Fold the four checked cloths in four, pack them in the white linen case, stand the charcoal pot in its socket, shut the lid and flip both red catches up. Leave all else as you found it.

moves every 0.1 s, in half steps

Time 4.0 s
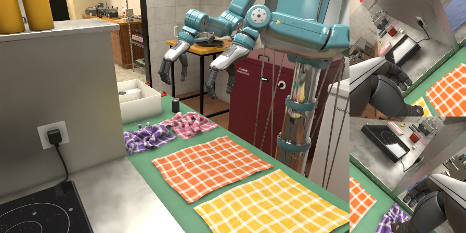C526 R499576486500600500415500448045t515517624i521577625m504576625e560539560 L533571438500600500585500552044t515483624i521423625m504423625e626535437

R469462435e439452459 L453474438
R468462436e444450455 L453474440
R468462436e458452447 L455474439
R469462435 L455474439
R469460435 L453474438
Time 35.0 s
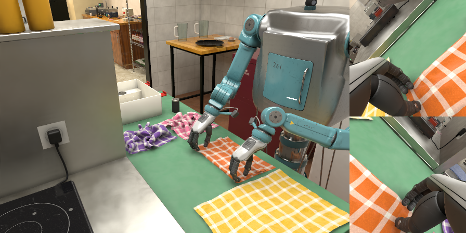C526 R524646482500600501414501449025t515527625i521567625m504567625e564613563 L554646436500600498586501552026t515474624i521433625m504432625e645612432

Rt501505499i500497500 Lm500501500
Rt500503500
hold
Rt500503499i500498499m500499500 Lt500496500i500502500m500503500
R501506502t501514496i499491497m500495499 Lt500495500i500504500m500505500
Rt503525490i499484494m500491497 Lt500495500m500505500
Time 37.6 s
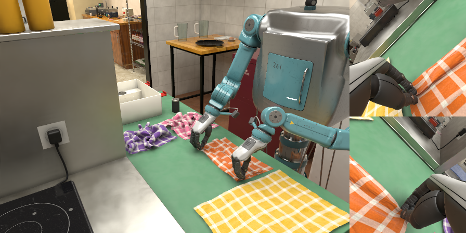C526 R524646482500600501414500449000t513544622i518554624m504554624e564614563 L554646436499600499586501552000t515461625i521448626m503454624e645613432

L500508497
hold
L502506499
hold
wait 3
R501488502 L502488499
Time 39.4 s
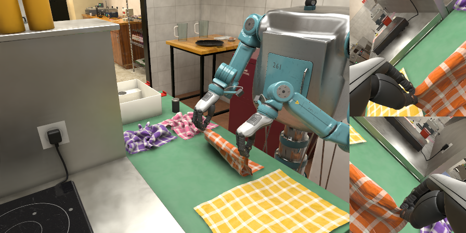C526 R526623483495600497415495448000t514544622i520554624m505554624e561612560 L555623437495600496585506552000t515461625i521448626m503454624e640611430

R507456502498500507500 L505458503497500505500
R505456503498500507500 L507458505497500505500
R507458505497500505500e485494491 L507456505497500505500e487494490
R508458504497500505500 L507456505497500505500
R508456504497500505500 L507456505497500505500
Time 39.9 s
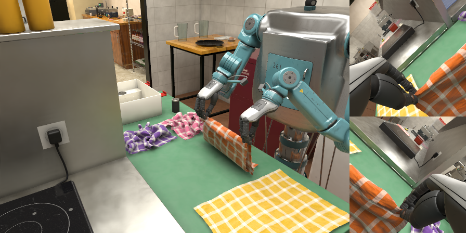C526 R528612484490599494415488449000t514544622i520553624m505554624e558611558 L557612438490599493585512552000t515461625i521448626m503454624e636610429

R508456504497500505500 L508458507497500505500
R509456505497500505500 L509456505497500505500
R509458505497500505500t505526487 L511456507497500505500
R509458505497500505500 L511456507497500505500
R509458505498500507500 L509458508497500505500
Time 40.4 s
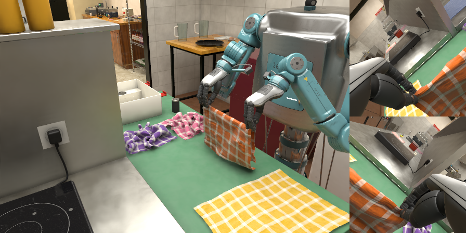C526 R530600485485598491416482449000t514544622i520554624m505554624e555609554 L559600440485598490584518551000t515461625i521448626m503454624e631608428

R509460505498500507500i499480491 L508460507497500505500
R507474502m500490495 L505474503
hold
Rt504527486
Rm501490495 L500500500
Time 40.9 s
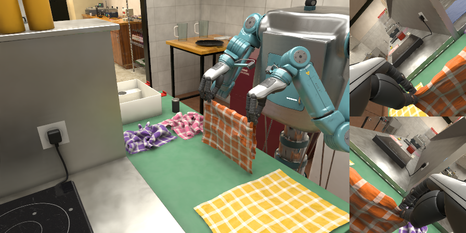C526 R531596486482598490416480449000t514544622i523552624m503553624e554608551 L560596440483598489584520551000t515461625i521448626m503454624e628607428

hold
hold
hold
hold
hold
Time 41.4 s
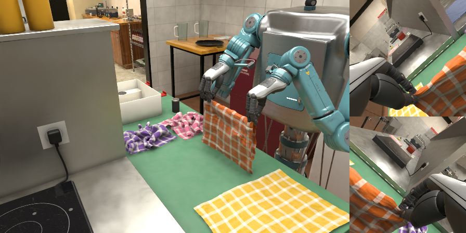C526 R531596486482598490416480449000t514544622i523552624m504553624e554608551 L560596440483598489584520551000t515461625i521448626m503454624e628607428

hold
hold
hold
hold
hold
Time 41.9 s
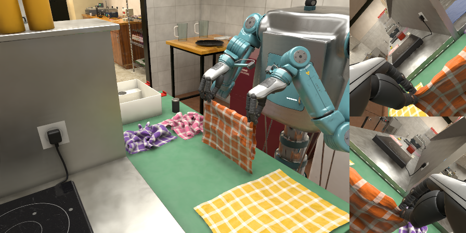C526 R531596486482598490416480449000t514544622i523552624m504553624e554608551 L560596440483598489584520551000t515461625i521448626m503454624e628607428

hold
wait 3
Le503486475
L500500500498502501500e501468443
L500500500e499454427
Le494446428
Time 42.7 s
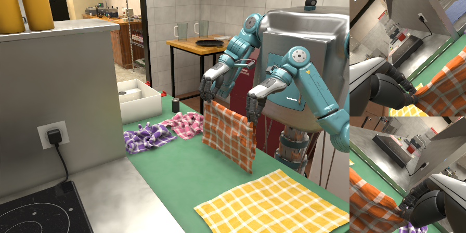C526 R531596486482598490416480449000t514544622i523552624m504553624e554608551 L560596440482598488584521550000t515461625i521448626m503454624e628601419

Le495440432
Le494436438
Le493432442
Le492430448
Le491430453
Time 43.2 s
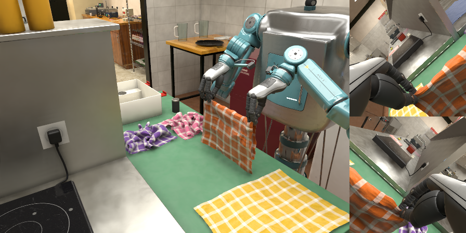C526 R531596486482598490416480449000t514544622i523552624m504553624e554608551 L560596440482598488584521550000t515461625i521448626m503454624e626584403

Le492428461
Le491426466
Le489424470
L500500500502500499500e489424476
Le488422481
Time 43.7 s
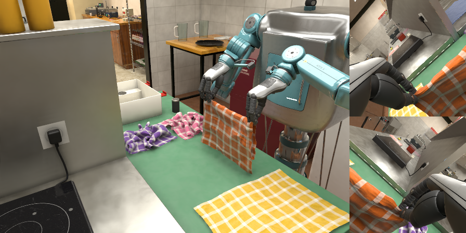C526 R531596486482598490416480449000t514544622i523552624m504553624e554608551 L560596440482598488584521550000t515461625i521448626m503454624e623564394

Le487420487
Le488420491
Le488420497
Le487420503
Le485420510
